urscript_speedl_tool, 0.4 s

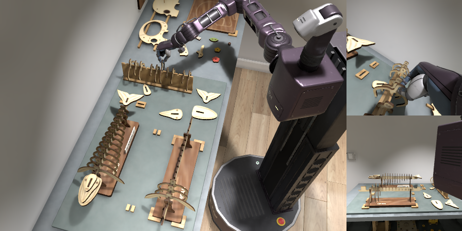R -49 1104 1097, -14 98 -14, -95 -9 30, 0, tips 13 32 104, 14 44 105, 5 37 59, -8 34 53, -17 33 48. Base. Camera 1289, 0 81 58, 100 0 0

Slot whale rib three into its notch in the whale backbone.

speedl(in_tool([0.062, 0.003, -0.192, 0.02, 0.01, -0.12]), a=5)
rq_move(255)
set_thumb([0.000, 0.000, 0.000])
set_index([0.000, 0.000, 0.000])
set_middle([0.000, 0.000, -0.007])
set_ring([0.000, 0.000, -0.004])
set_little([-0.001, 0.000, -0.006])
set_base([0.000, 0.000, 0.000])
